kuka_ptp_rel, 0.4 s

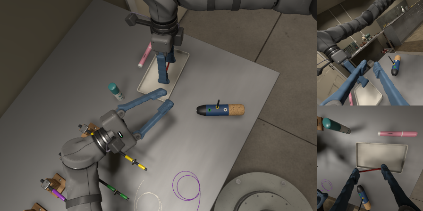R joints 84 13 -84 54 -120 105 -25, 655 -49 937, -8 19 -98, 53 -82 -20, 67. L joints 55 36 -61 74 -54 79 -159, 566 39 1008, -15 -99 -6, -68 14 -72, 20. Camera 352 144 1579, 34 -14 -93, -69 -71 -15

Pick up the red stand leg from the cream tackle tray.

R: PTP_REL {A1 -6.10, A2 8.96, A3 10.44, A4 12.65, A5 11.63, A6 -0.77, A7 -0.66}
R: GRIP(57.8)
L: PTP_REL {A1 0.48, A2 -1.24, A3 -0.39, A4 -1.39, A5 -0.09, A6 1.58, A7 -0.41}
